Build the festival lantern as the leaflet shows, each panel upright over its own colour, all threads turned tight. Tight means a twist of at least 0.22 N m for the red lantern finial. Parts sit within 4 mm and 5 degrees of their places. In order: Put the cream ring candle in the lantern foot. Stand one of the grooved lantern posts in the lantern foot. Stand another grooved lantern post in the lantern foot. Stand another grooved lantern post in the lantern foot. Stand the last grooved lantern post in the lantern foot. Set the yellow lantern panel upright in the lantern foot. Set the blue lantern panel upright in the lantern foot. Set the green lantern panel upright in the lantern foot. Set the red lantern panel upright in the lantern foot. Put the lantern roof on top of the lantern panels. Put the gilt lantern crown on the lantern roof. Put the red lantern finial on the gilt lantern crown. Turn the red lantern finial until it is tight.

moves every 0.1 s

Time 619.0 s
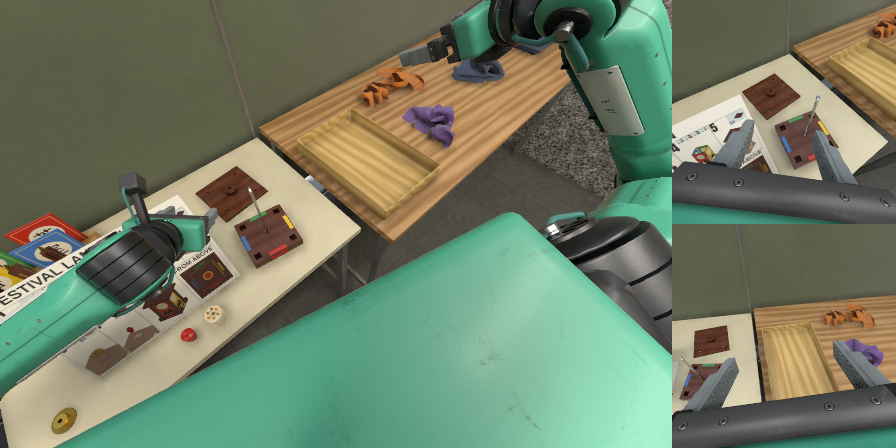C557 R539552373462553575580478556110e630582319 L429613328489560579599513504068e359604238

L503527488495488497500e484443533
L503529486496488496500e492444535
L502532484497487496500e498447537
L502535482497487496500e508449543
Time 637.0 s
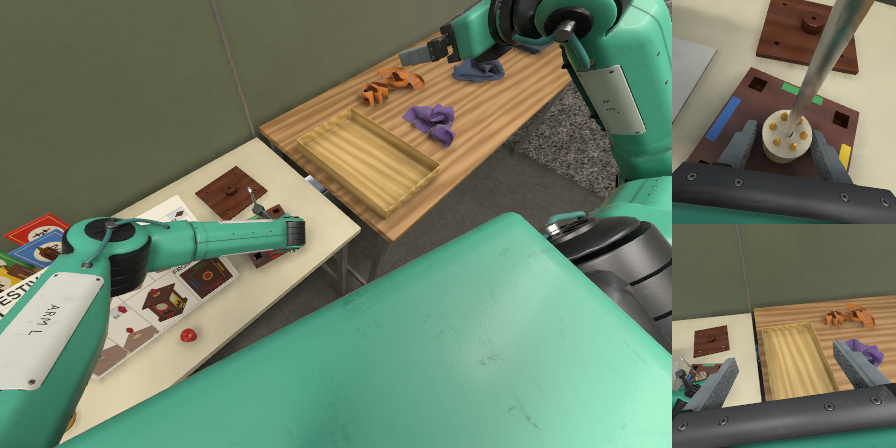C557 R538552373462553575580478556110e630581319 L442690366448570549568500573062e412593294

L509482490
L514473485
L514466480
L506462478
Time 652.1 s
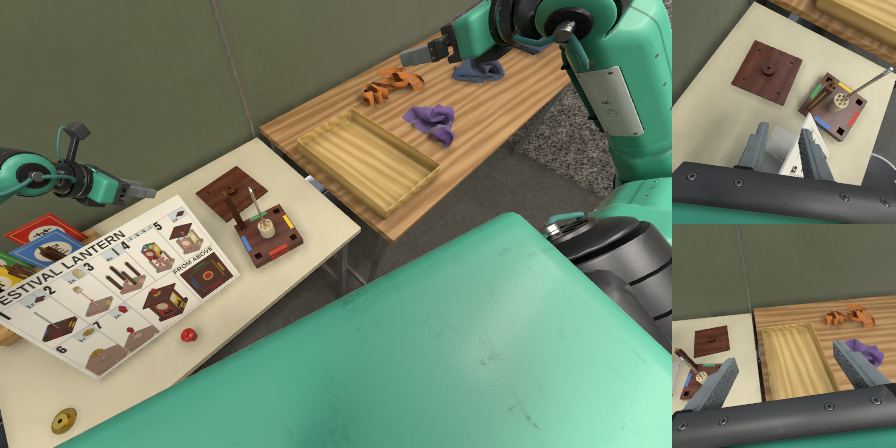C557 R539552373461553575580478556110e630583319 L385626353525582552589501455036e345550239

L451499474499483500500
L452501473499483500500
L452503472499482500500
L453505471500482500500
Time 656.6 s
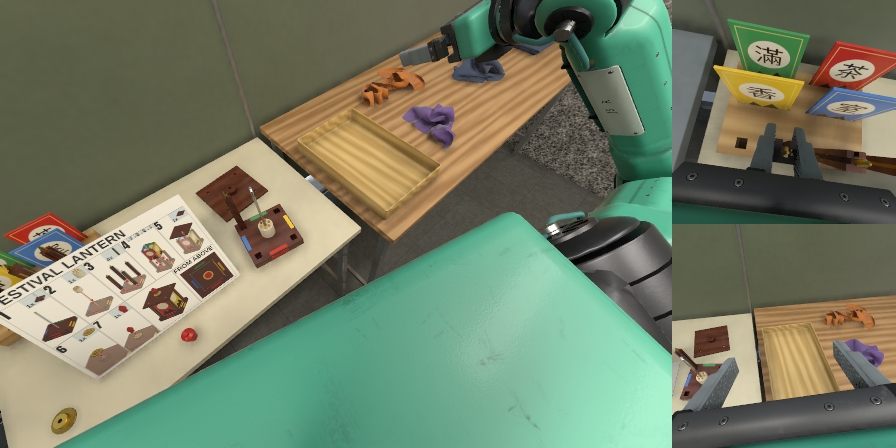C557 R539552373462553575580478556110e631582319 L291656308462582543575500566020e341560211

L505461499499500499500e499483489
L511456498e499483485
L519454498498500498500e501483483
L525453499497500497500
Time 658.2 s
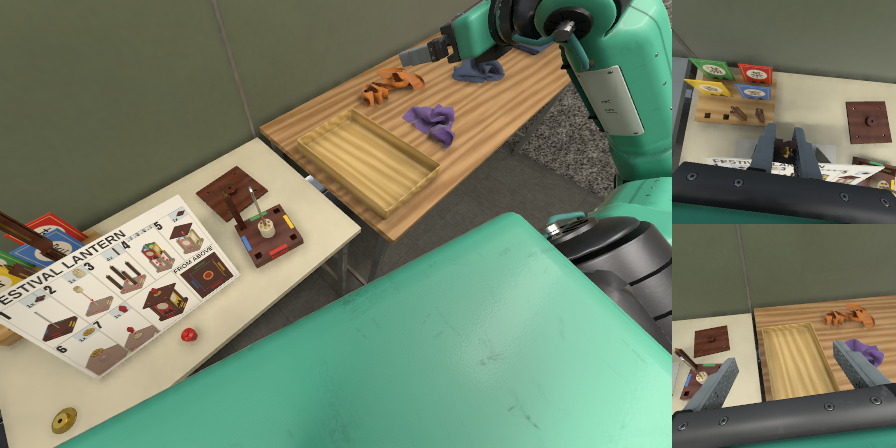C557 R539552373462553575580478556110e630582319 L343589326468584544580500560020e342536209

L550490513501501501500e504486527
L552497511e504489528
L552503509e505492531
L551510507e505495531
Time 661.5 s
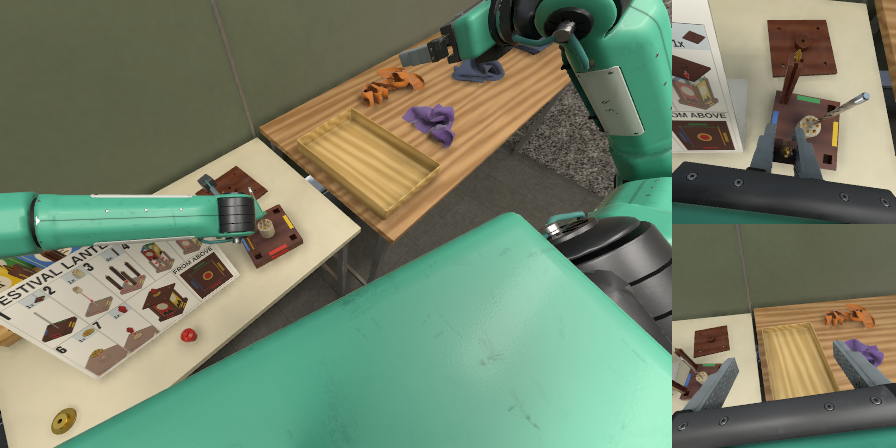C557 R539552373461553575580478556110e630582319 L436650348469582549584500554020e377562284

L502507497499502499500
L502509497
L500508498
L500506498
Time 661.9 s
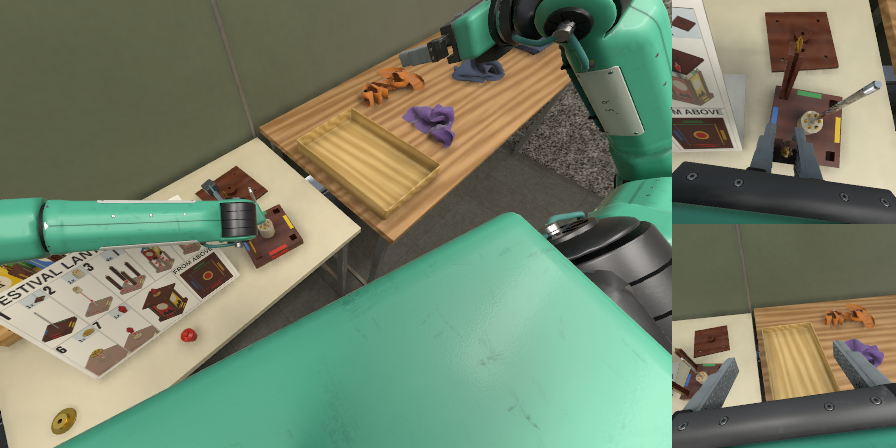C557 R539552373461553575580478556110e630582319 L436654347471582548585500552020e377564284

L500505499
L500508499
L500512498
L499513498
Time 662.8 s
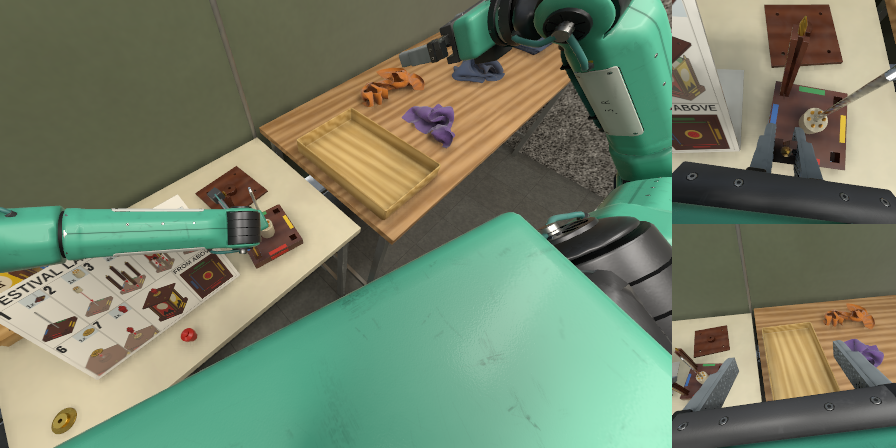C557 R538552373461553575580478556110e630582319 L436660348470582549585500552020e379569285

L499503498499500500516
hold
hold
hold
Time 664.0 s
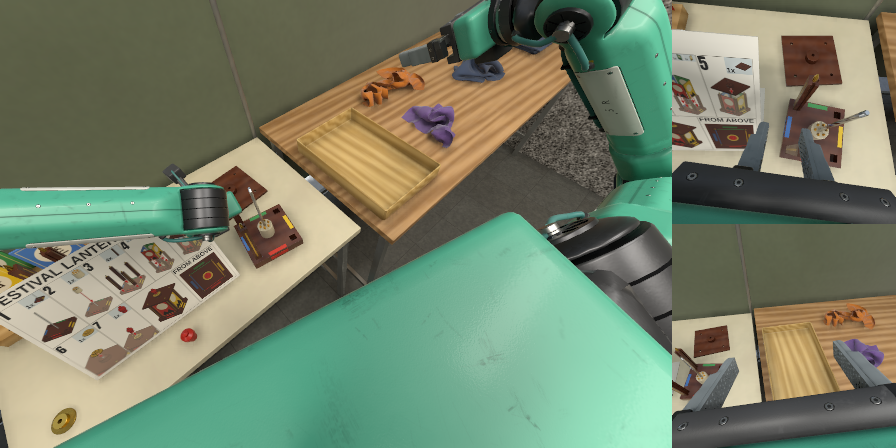C557 R538552373461553575580478556110e630582319 L425634340467581548583500556036e368552277

L448483488500496500500e469483463
L447487488500497500500e472488461
L447489489500497500500e473490459
L447490489500497500500e476490459
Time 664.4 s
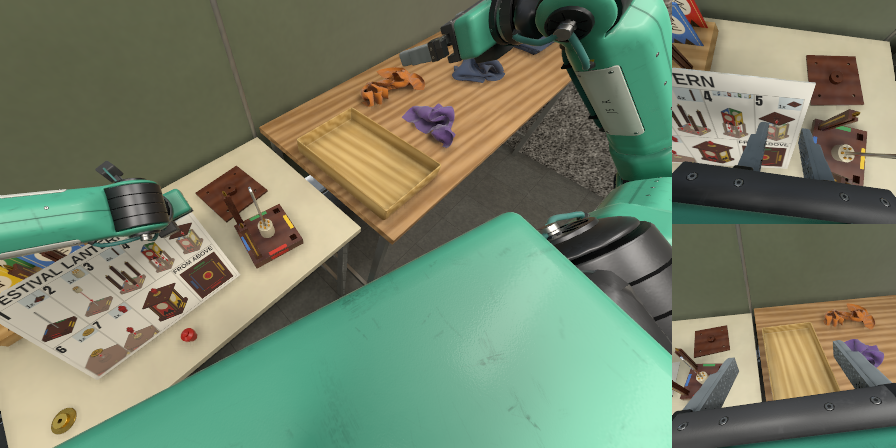C557 R539552373461553575580478556110e630583319 L402629336465582546580500560036e355546259

L446491489500498500500
L446494488499498500500
L446495488e484498459
L446497489e487497461
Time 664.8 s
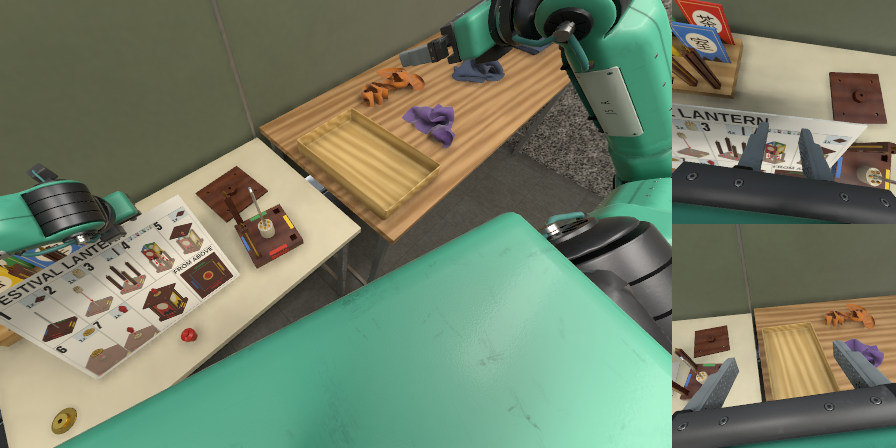C557 R539552373461553575580478556110e630583319 L381626333465582545579500562036e346544241

L446499488e489498462
L447500488e491501465
L447504487e493504468
L448506487e494504469
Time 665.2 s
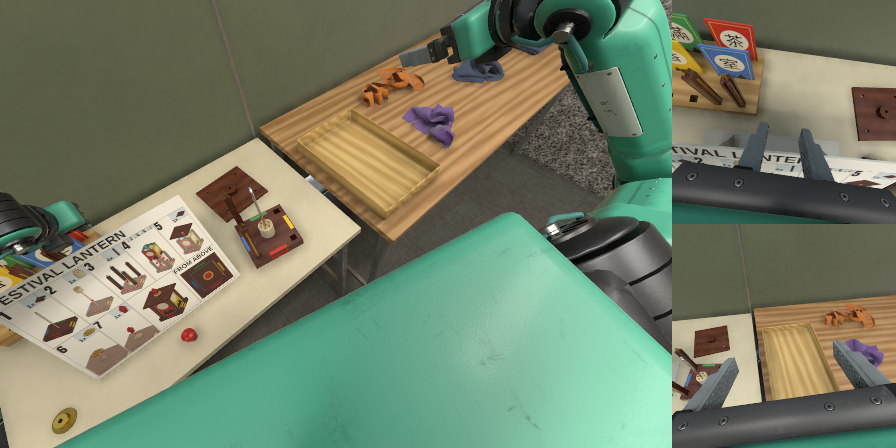C557 R539552373461553575580478556110e630583319 L354628327464582545579500562036e342544225

L448509486e496505474
L449512485
L450515485500499499500e497516477
L451517485501498499500e498517481
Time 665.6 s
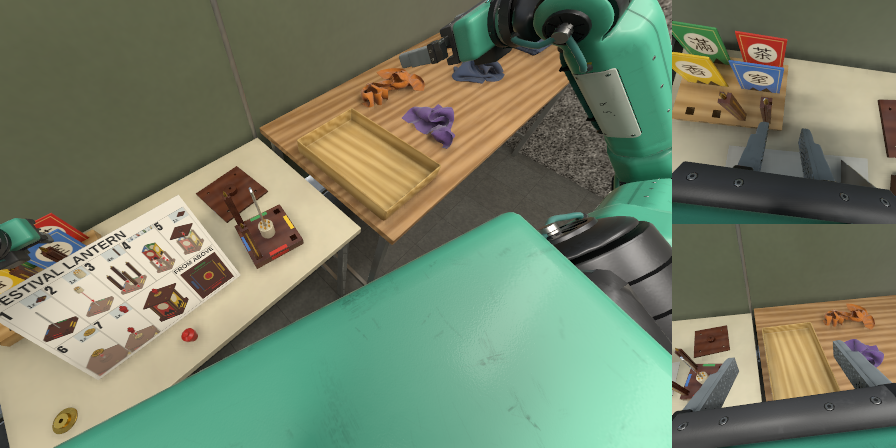C557 R539553373461553575580478556110e630583319 L332634322465582545578500562036e340549213

L452520483501498500500e499512488
L453523483500498501500e500508494
L459522484500497501500e500507498
L467519487500497500500
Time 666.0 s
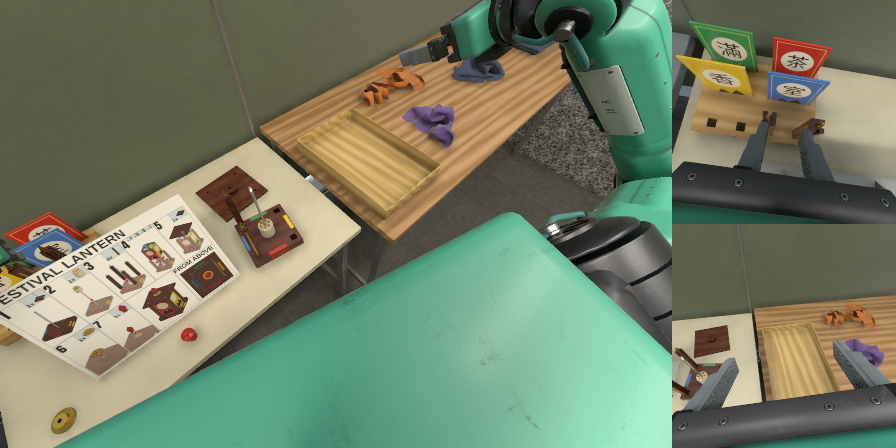C557 R539552373461553575580478556110e630582319 L312643315463582544576500565036e340552209

L478513491500498500500
L491505495
hold
hold
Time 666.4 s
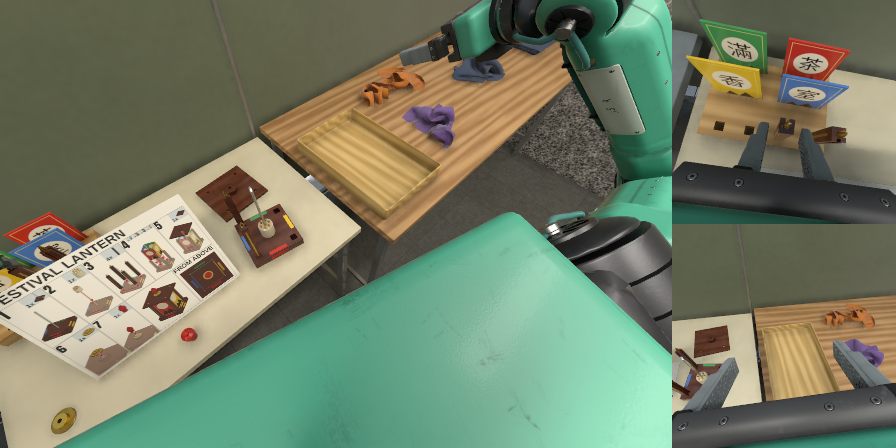C557 R539551373462553575580478556110e631582319 L308646314462582543575500566036e340553209

hold
hold
hold
L502499500
hold
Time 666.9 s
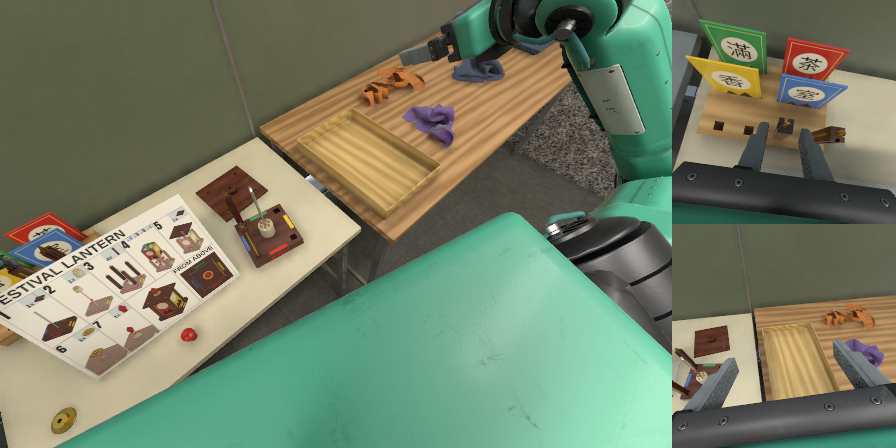C557 R539551373462553575580478556110e631582319 L308646314462582543575500566036e340553209

hold
hold
L498508504500500500510
L494517508
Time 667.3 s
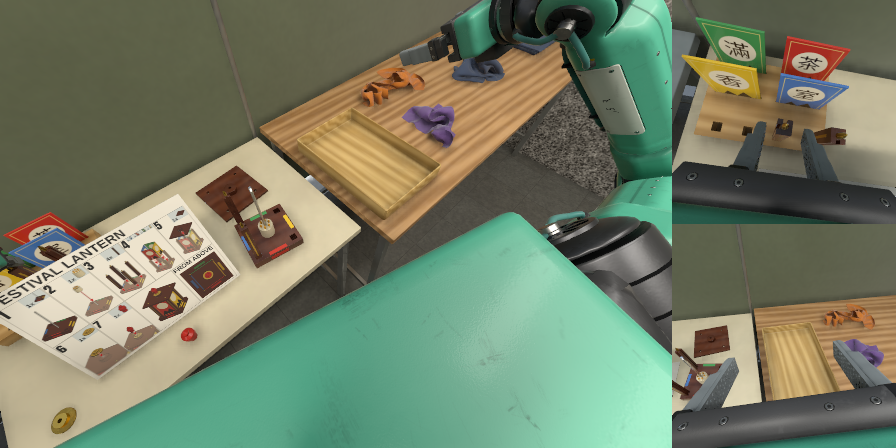C557 R539551373462553575580478556110e630582320 L308648315462582543575500566046e340554211

L492521510
L493521509
L494519507e502508522
L494516506
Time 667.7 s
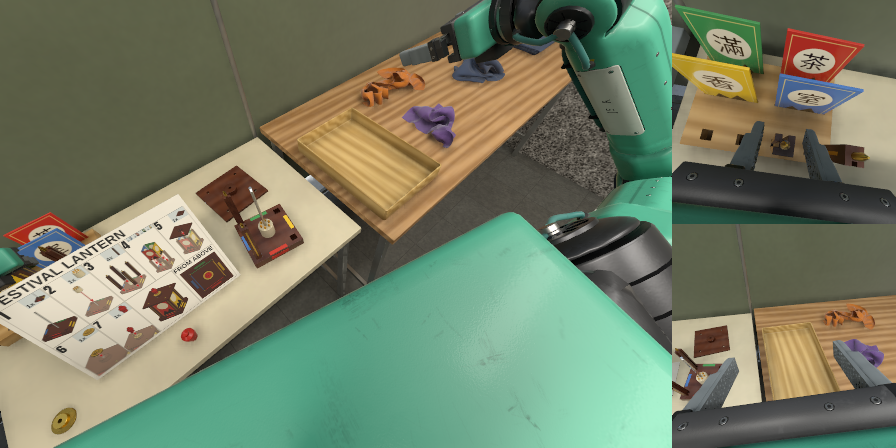C557 R539552373462553575580478556110e631582319 L305657319462582543575500566046e341558219

L497508503
L499502500
hold
hold
L501499499500500500460
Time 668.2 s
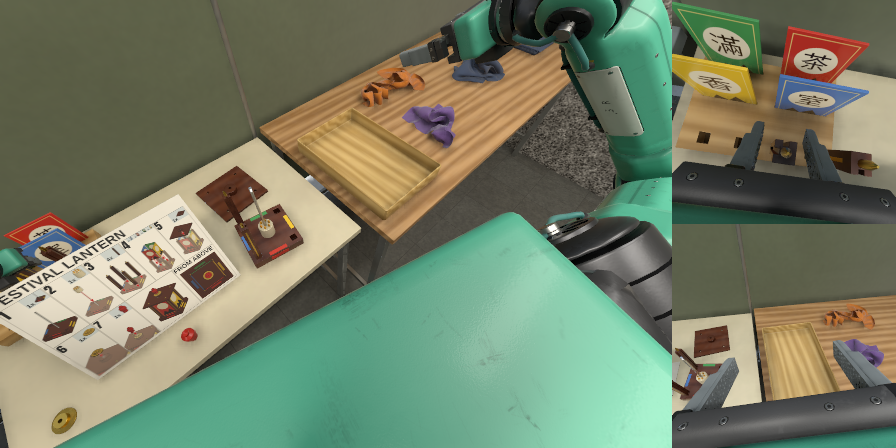C557 R539552373462553575580478556110e630582319 L304660320462582543575500566046e341560221

L501499499500500500460
L501499499500500500460
L501499499500500500480
L501496499
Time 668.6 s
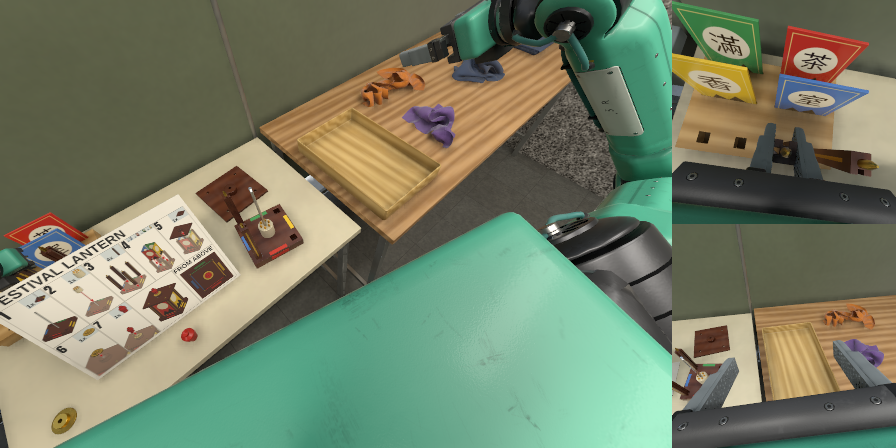C557 R539552373462553575580478556110e630582319 L304660320462582543575500566020e341560221

L501485499
L501471499
L504460499500501500500
L508455498499501499500e499481487
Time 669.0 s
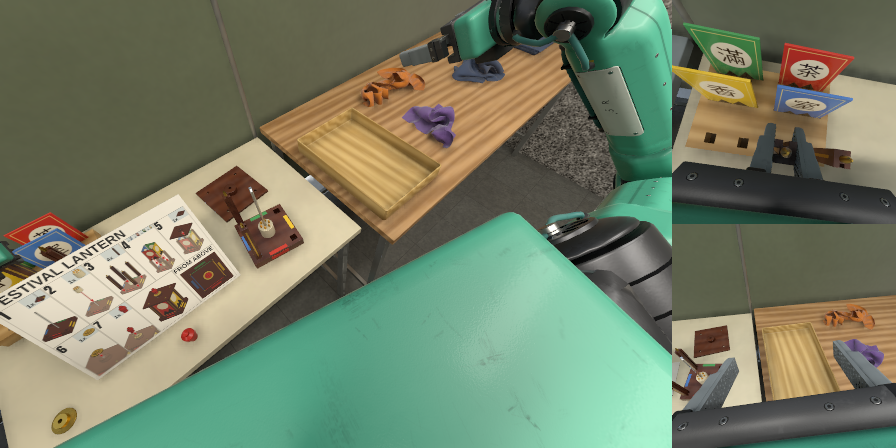C557 R539552373462553575580478556110e630582319 L304649320462582543576500565020e341555217

L515452498498501499500e500478487
L520451499498501499500e500480488
L523451500498502499500e501482487
L524450500499503498500
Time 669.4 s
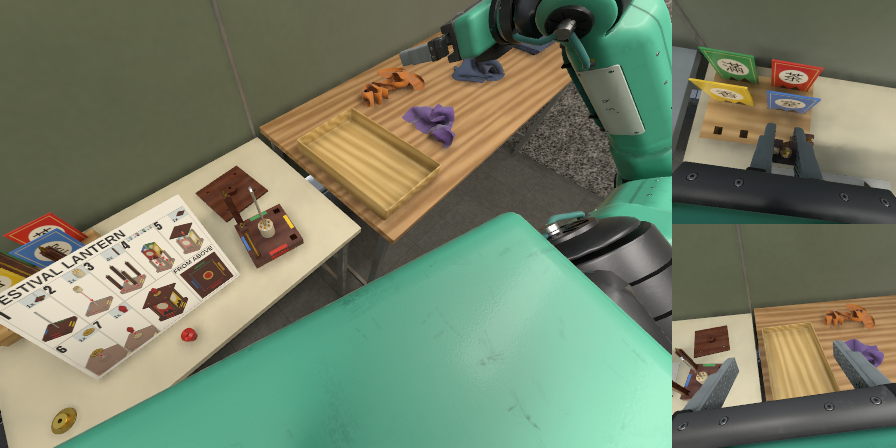C557 R539551373462553575580478556110e631582319 L312627320464583542577501564020e341546210

L526452501499504499500
L528452504499504499500
L531455507500505500500
L534458509501505500500e502483504
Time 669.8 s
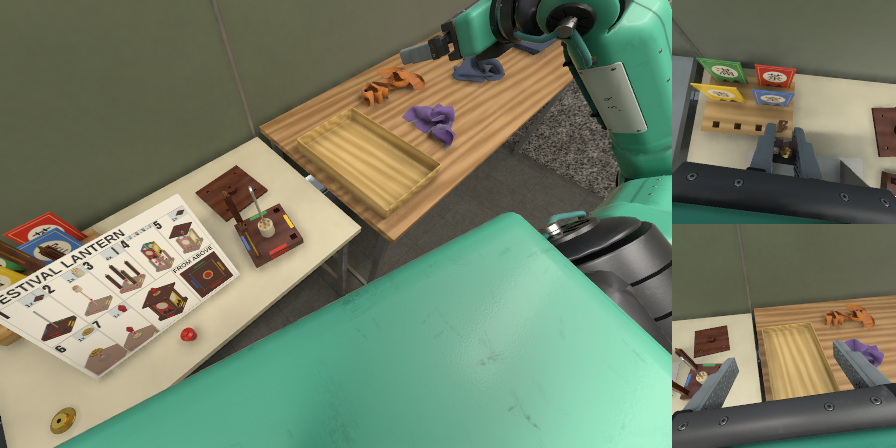C557 R539551373462553575580478556110e631581320 L324606322468584543581500559020e341540206

L538462512501506501500e502483508
L541466514501507501500
L544473516502506501500
L546479518502506501500
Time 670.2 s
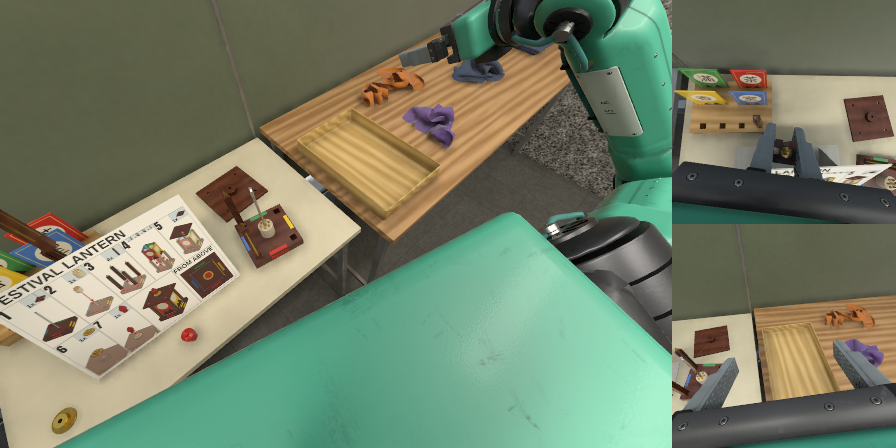C557 R539552373462553575580478556110e630583319 L341593328471583548586500551020e342535209

L549485518502505501500e504486525
L550490518502504501500e505486528
L550494518501503500500e506488532
L551498517500503500500e508489536
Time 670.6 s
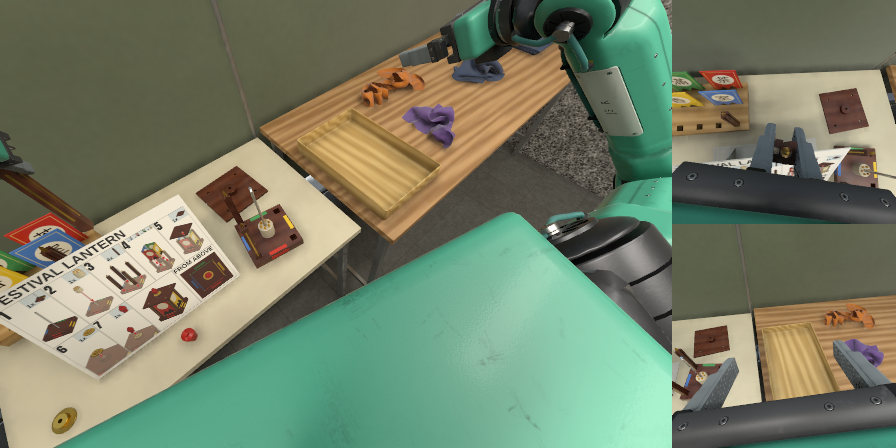C557 R539552373462553575580478556110e630583319 L363588336473581552589500546020e344529221

L551500517e510490539
L550502516500501500500e513491542
L550504516e514492542
L550505515e517494543
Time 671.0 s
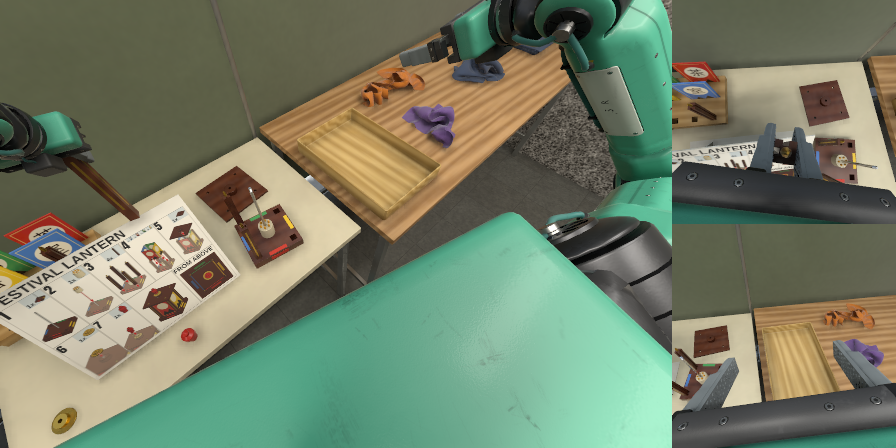C557 R539552373462553575580478556110e630582319 L386590344474582552590500544020e349525238

L551507515e520495545
L550508514499500499500e522497545
L550509514e525499545
L550509513500499499500e527501544
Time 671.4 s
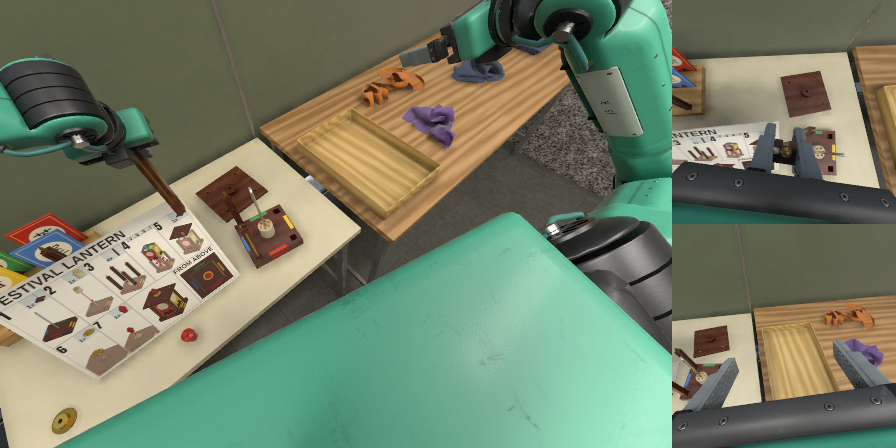C557 R539552373462553575580478556110e630583319 L408594350475582551590500544020e359523257

L550510512500499500500e530502543
L549511511500499500500e532504542
L549515509e533507540
L547519507501499500500
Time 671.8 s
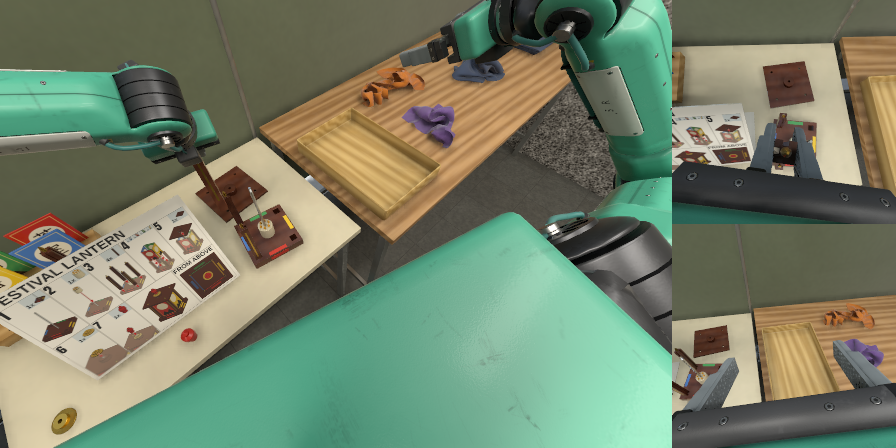C557 R539552373462553575580478556110e630582319 L430599355474583550589500546020e373524275

L542527506
L536534506501498500500
L530540506e530526529
L526544505501499500500e528528525
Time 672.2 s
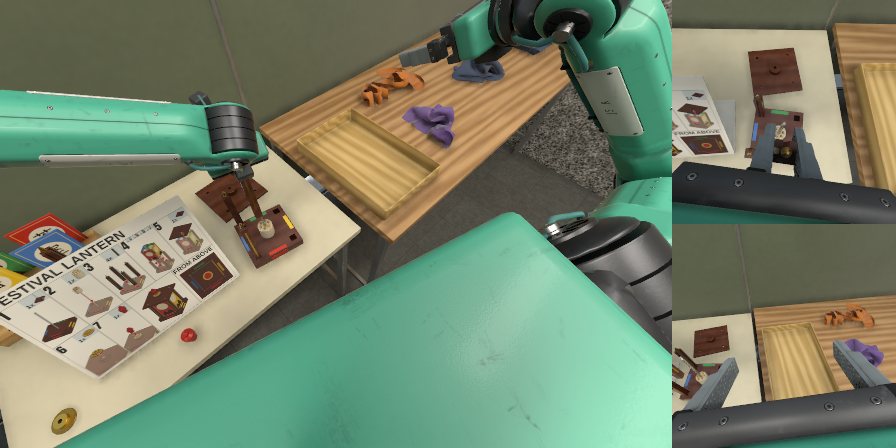C557 R538552373462553575580478556110e630582319 L446612358472582550588500548020e386533289

L523546505500498500500e526532522
L521547506e526536520
L520548506500499499500e526535517
L519547506501498499500
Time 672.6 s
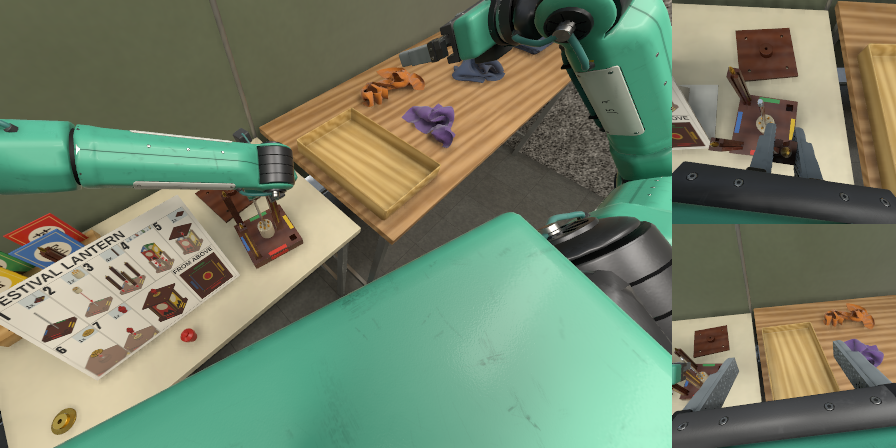C557 R538552373462553575580478556110e630582319 L457635362471582549586500551020e398547297

L516540505
L512530504500499500500
L506516501
L502505499
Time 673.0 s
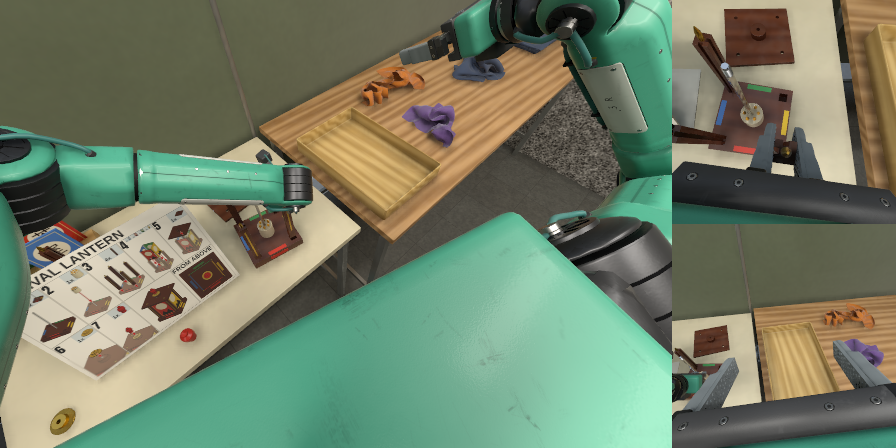C557 R538551373462553575580478556110e630581319 L463649364470582548585500552020e405558301

hold
hold
hold
hold
L499498498
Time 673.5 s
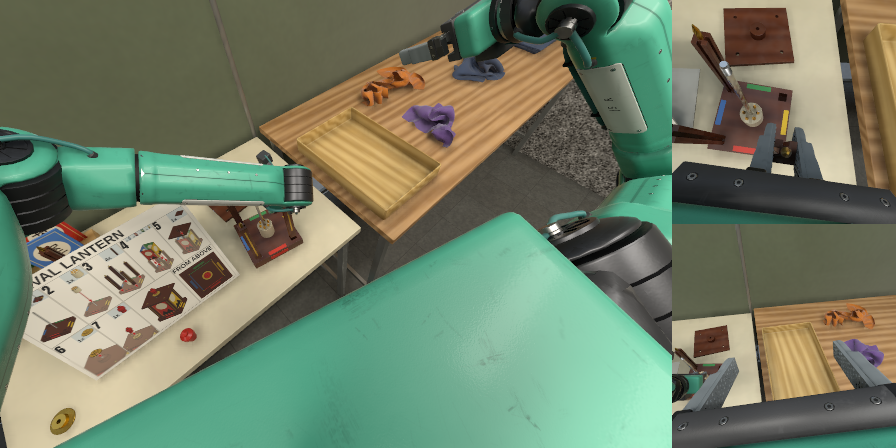C557 R538551373461553575580478556110e630581319 L463649364470582548585500552020e405558301

L498498498
hold
hold
hold
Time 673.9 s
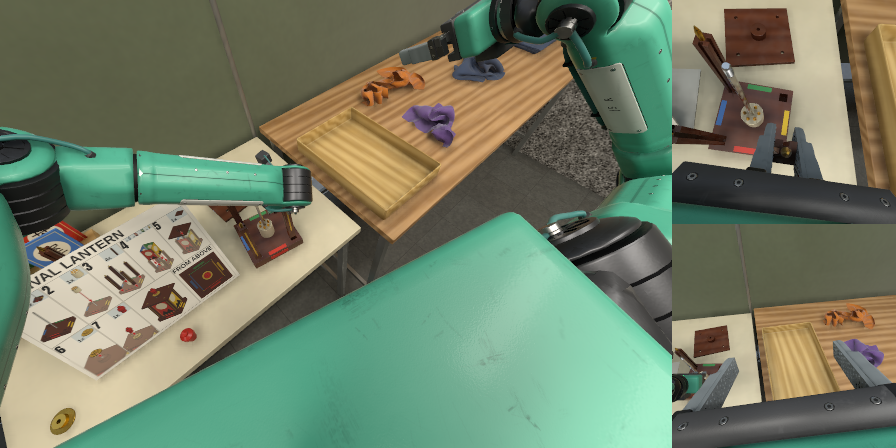C557 R538551373461553575580478556110e630581319 L462649364470582548585500552020e405558301

L500504499
L500509499
L499510498
L499508499
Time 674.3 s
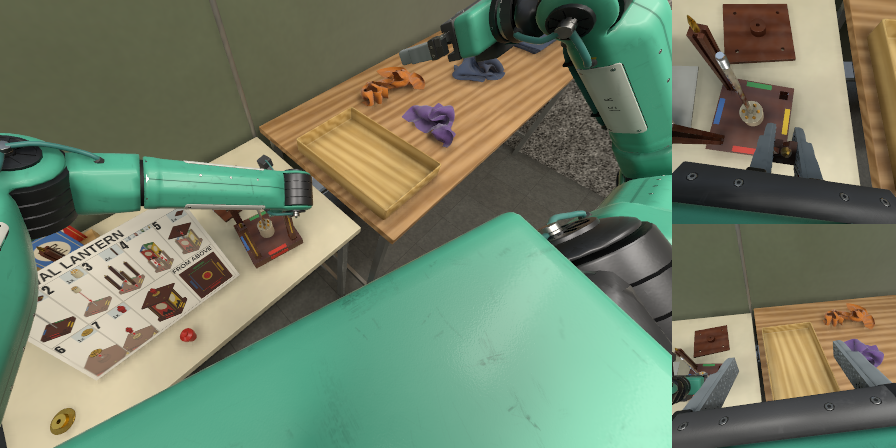C557 R538551373461553575580478556110e630581319 L462653364470582548585500552020e405560301

L499509499
L500512498
L500519498
L499524498500500499500e505515500
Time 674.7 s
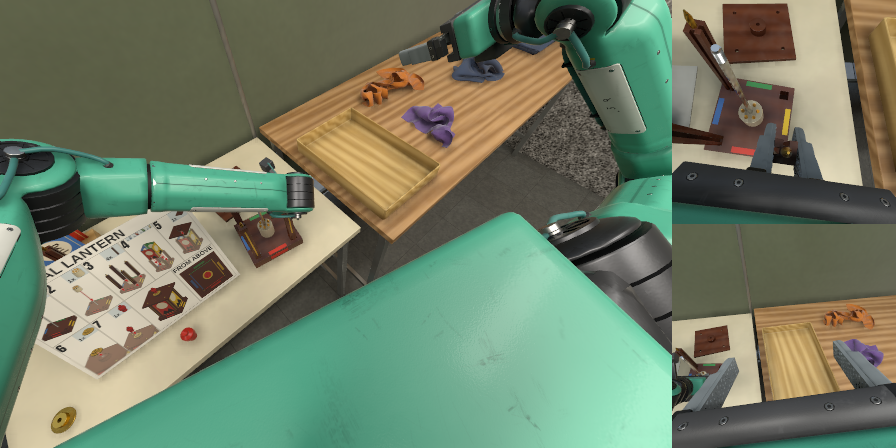C557 R538551373461553576580478556110e630581320 L462654365469582549585501552019e406563302

L499522499e504511500
L498519499
hold
hold
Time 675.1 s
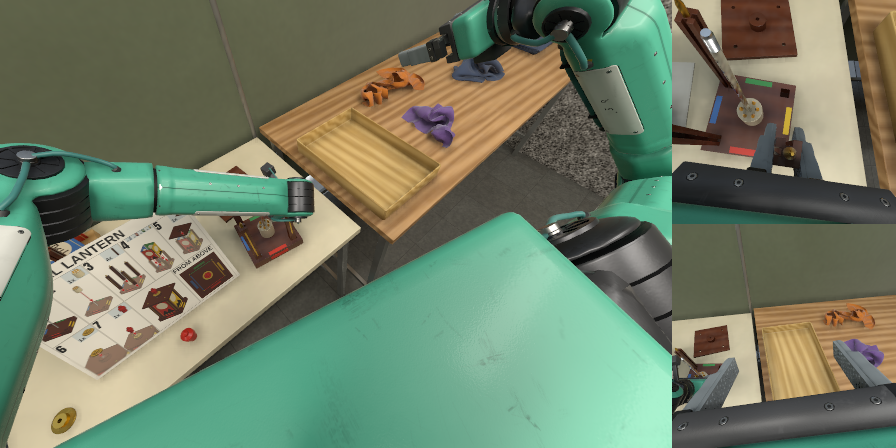C557 R538552373461553575580478556110e630582319 L462658364470582548585501552019e407564302

L499499498
L499491498
L500483499
L500480498
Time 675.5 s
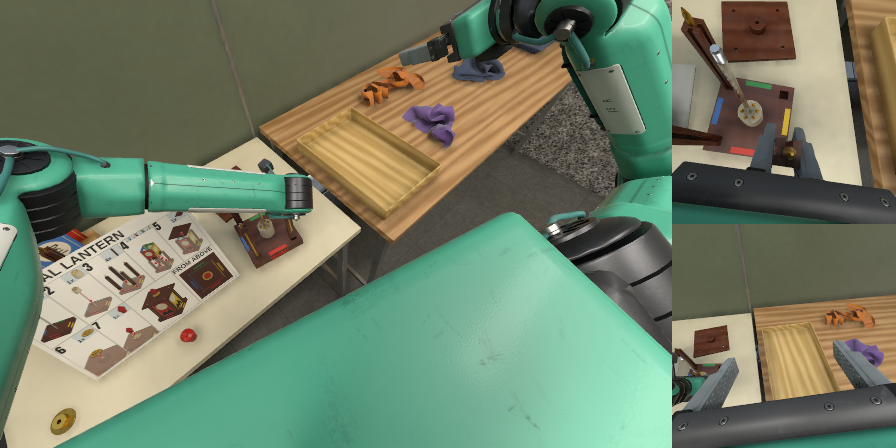C557 R538552373462553575580478556110e630581319 L462654364470582549585500552020e406562300

L500487497
L500495498
hold
hold
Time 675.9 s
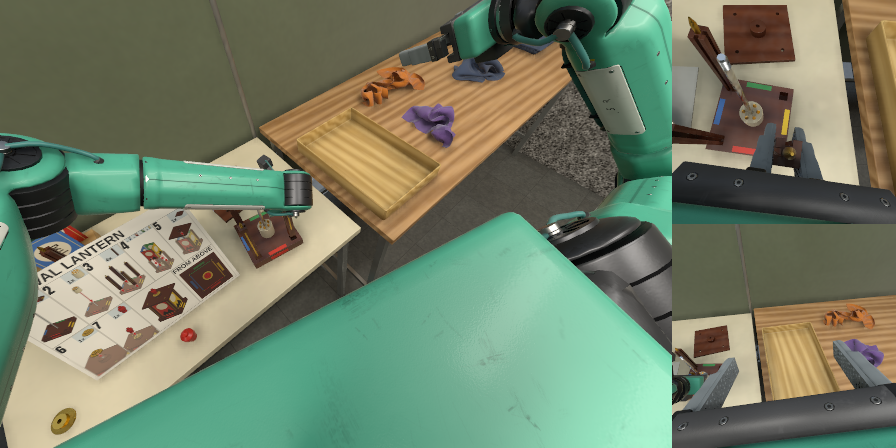C557 R538552373461553575580478556110e630582319 L462652364470582549585500552020e405560301

L499501499
L499503499
L500503499
L500503499
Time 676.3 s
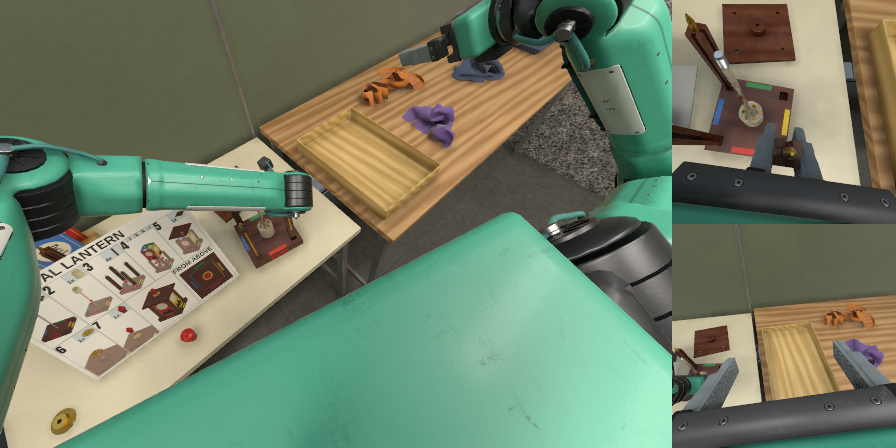C557 R538552373461553575580478556110e630582319 L462654364470582549585500552020e405561301

L500503498
L500503498
L500503499501499500500
L499503499
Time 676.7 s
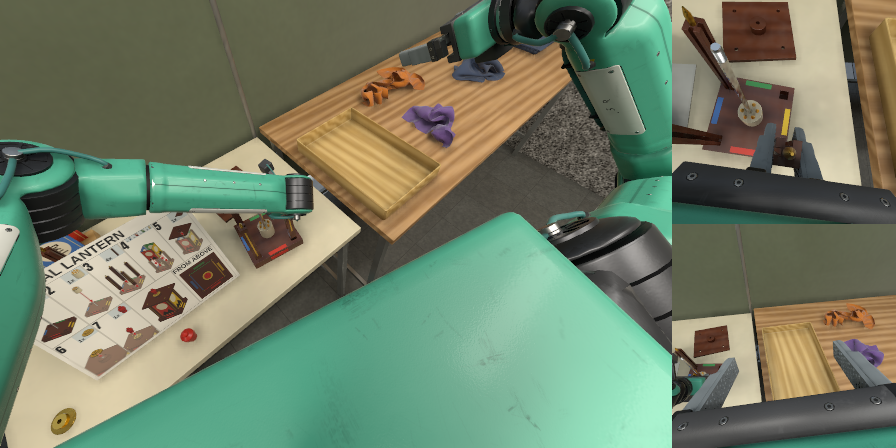C557 R538552373461553575580478556110e630582319 L462655364470582549585499553020e406563301

L499503499
L500503499
L500503499
L499503499
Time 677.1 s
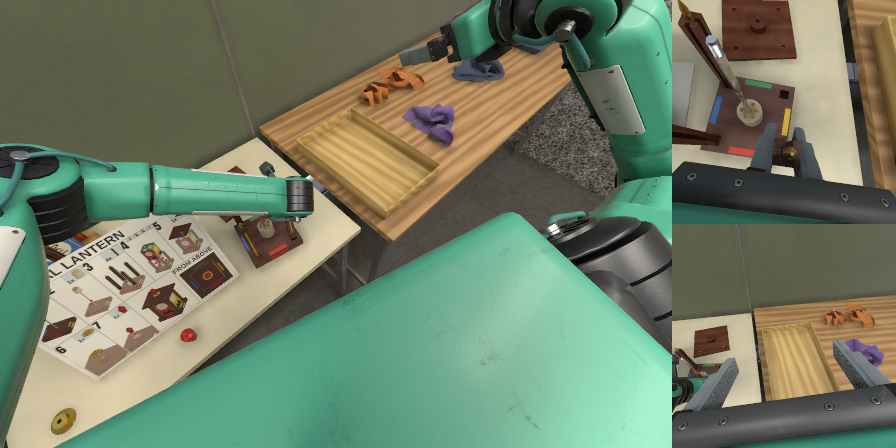C557 R538552373461553575580478556110e630582319 L462657364470582549585499553020e406564301

L499504499
L500505498
L500508498
L500513498e506508501
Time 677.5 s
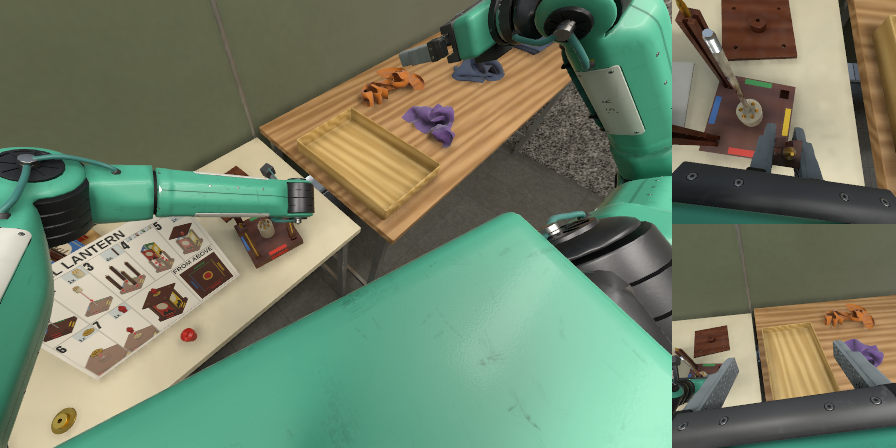C557 R538552373461553575580478556110e630582319 L462658364469581549585500553020e407565301

L500520499e507511501
L499524500
L498519500
hold
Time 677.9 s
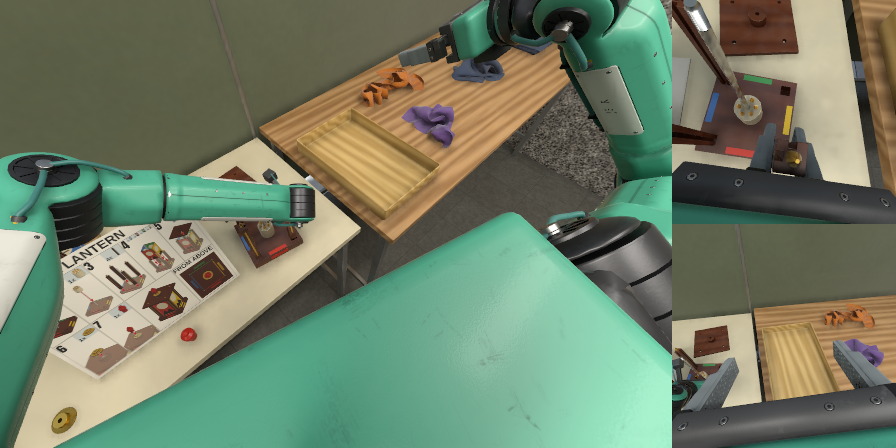C557 R538552373461553575580478556110e630582320 L462663365469581549585500553020e409568302

L499509499
hold
L499507499
L499501499
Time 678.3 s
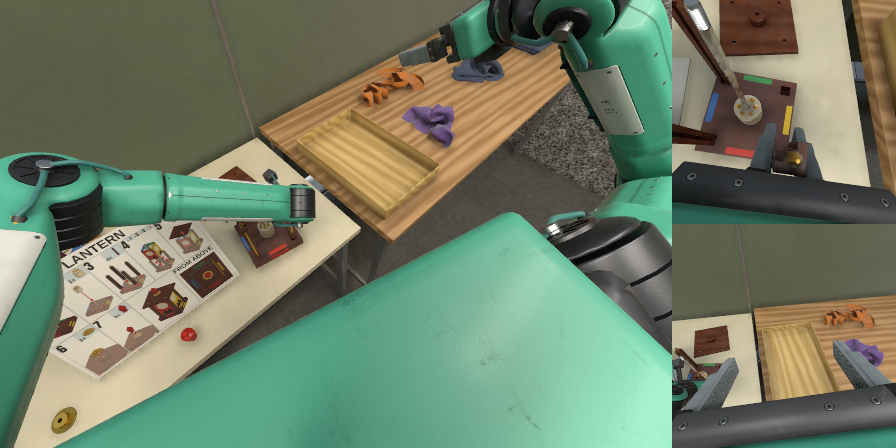C557 R538552373461553575580478556110e630582320 L462663365469581549585500553020e409568302

L499493498
L499484498
L499480497
L500486497
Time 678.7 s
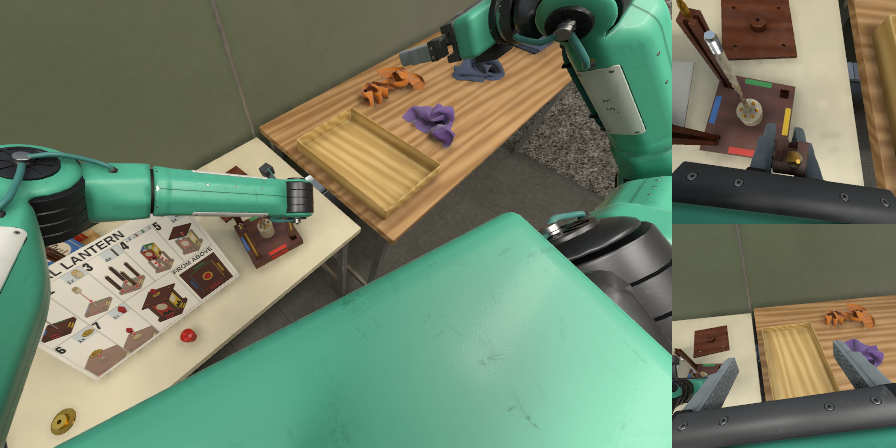C557 R538552373461553575580478556110e630582319 L462657364470582549585499553020e406564301

hold
hold
hold
hold
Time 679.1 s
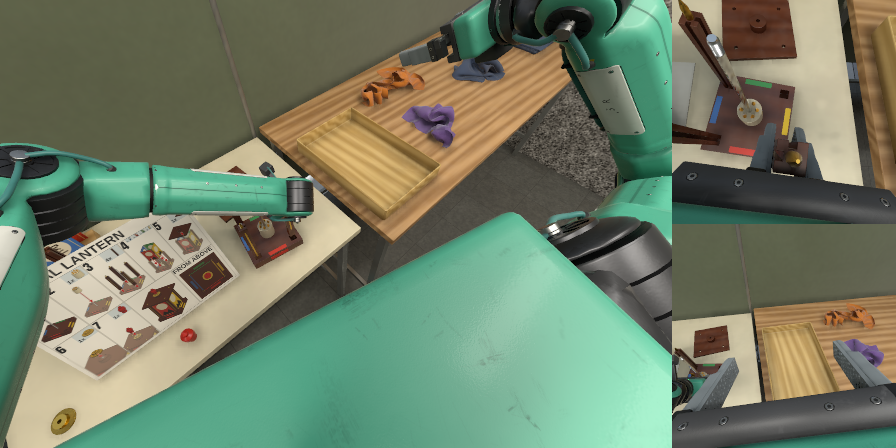C557 R538552373461553575580478556110e630582319 L462657364470582549585499553020e406564301

L499504499500500499500
L499508499499500499500
L499509499
L500508499499500499500
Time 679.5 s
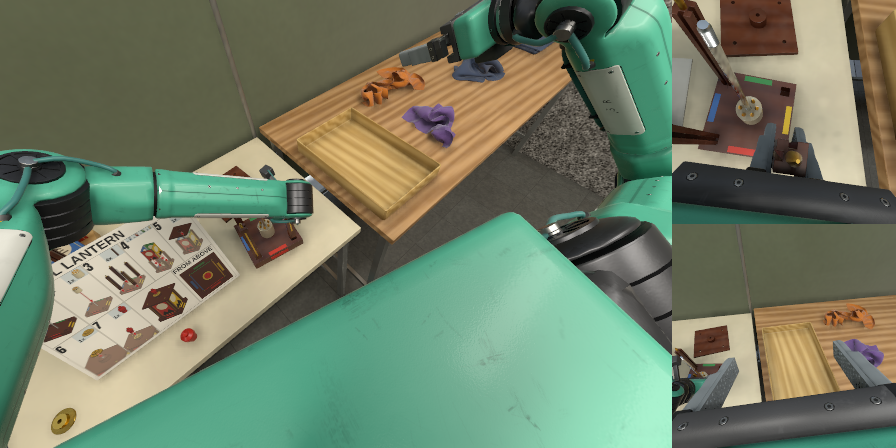C557 R538552373461553575580478556110e630582319 L462661364471583548585499553020e407566301

L500507499
L500504499
hold
L500500498
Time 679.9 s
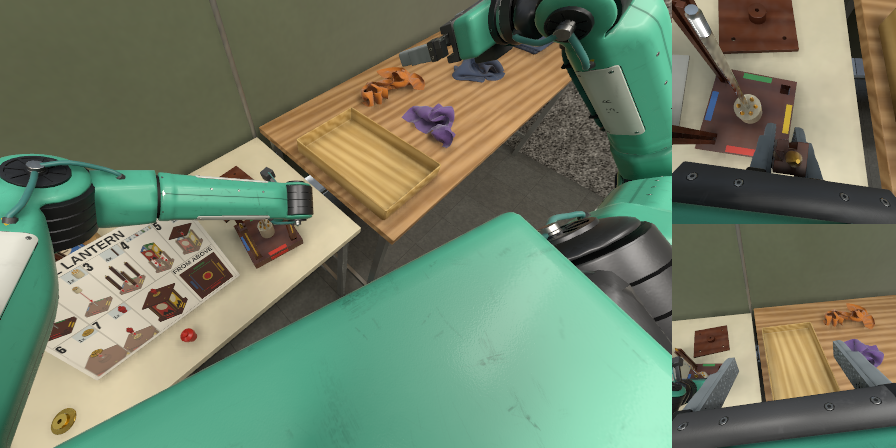C557 R538552373461553575580478556110e630582319 L462662364471583548585499553020e407568300

hold
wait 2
L499500499
L499502499
L499503498
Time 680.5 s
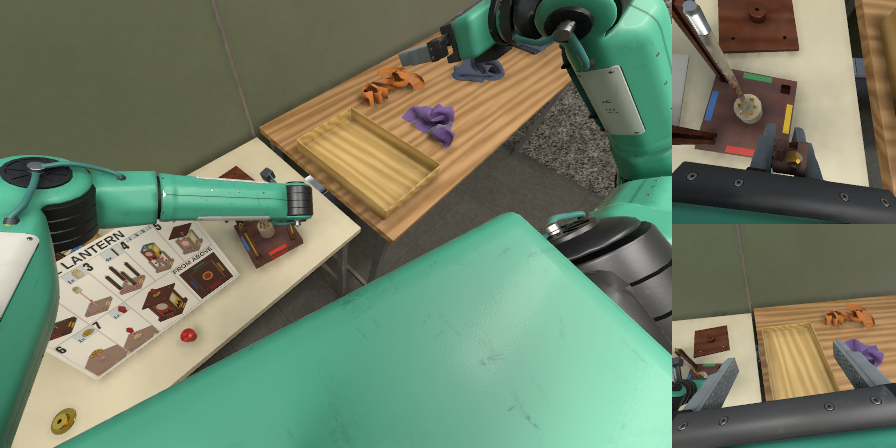C557 R538552373461553575580478556110e630582319 L462663364471583548585499553020e407568300

L500503498
L500503499
hold
hold
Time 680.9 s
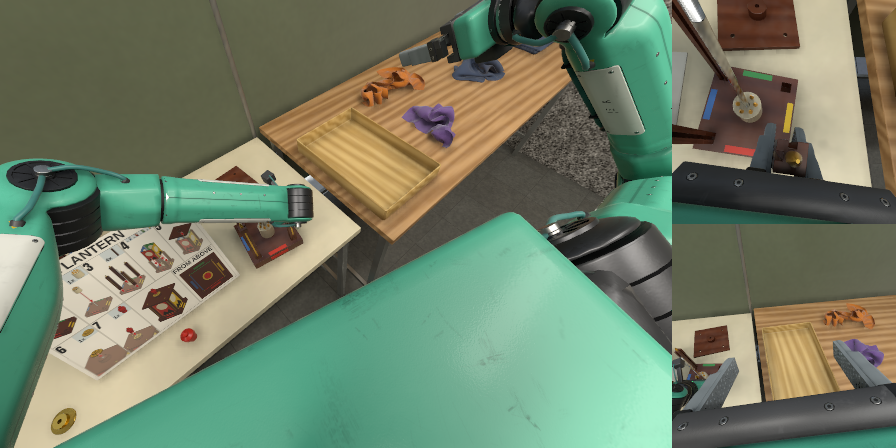C557 R538552373461553575580478556110e630582319 L462665364471583547585499553020e407569300

hold
L499504499e504501501
L499509499
L499511499
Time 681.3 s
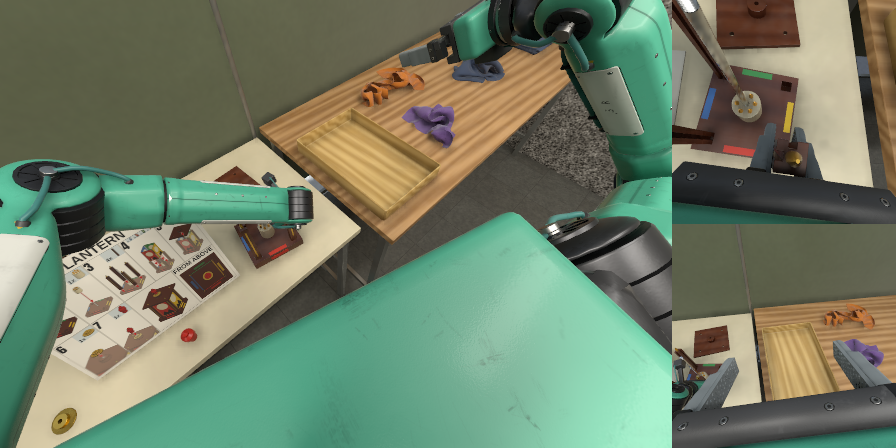C557 R538552373461553575580478556110e630582319 L462667364471583547585499553020e408570301

L499510498
L499506498
hold
L499503499500500500500
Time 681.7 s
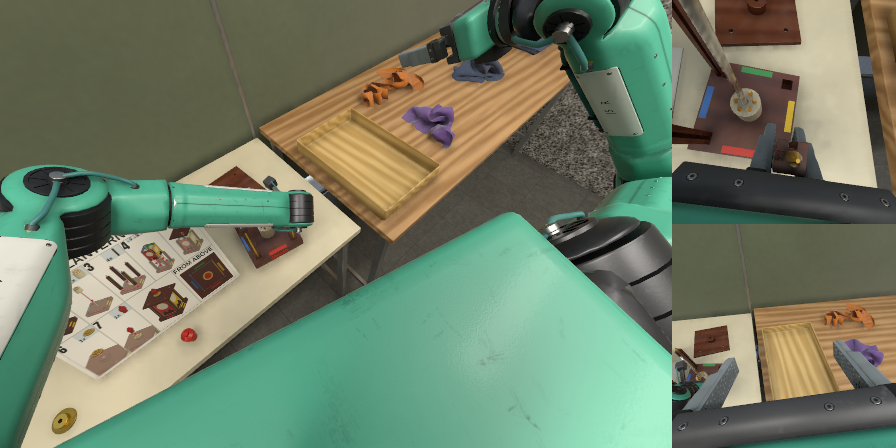C557 R538552373461553575580478556110e630582319 L462669364471583548585499553020e409572301

hold
L499503499500500500516
hold
hold
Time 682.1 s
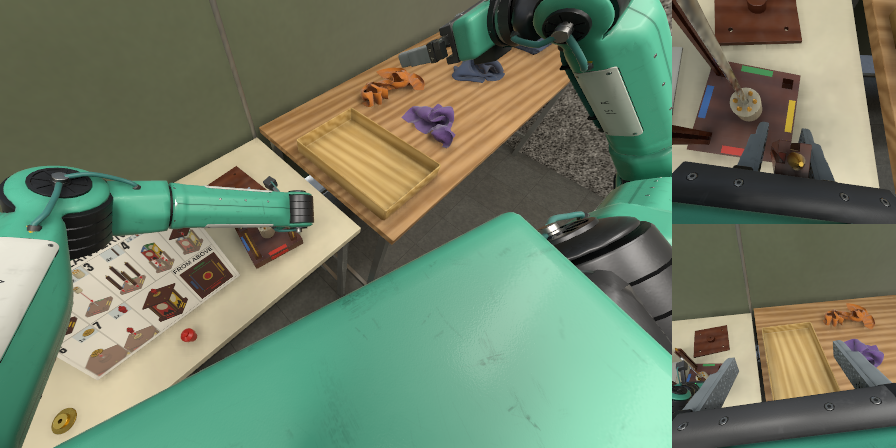C557 R538552373461553575580478556110e630582319 L462670364471583547585499553036e409573300

hold
L501495497
L502484495
L503471493
